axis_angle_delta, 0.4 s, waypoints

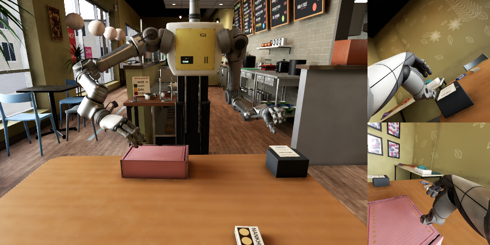R 628 -247 894, 4 62 -78, 77 48 41, 63, tips 12 12 134, 25 91 135, 7 90 135, -11 92 131. L 458 337 895, 86 0 -51, -51 1 -86, 45, tips 14 -20 134, 25 -81 135, 6 -82 135, -11 -82 131. Base. Camera 1420 -93 1193, -96 2 -28, 2 100 0

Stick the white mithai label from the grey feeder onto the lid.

right thumb: 0.0 0.0 0.0; index: 0.0 0.0 0.0; middle: 0.0 0.0 0.0; ring: 0.0 0.0 0.0
left position: 0.4 -0.1 -2.2; gripper: 3.6; thumb: 0.1 -0.5 0.0; index: 0.0 0.5 0.0; middle: 0.0 0.5 0.0; ring: 0.0 0.5 0.0
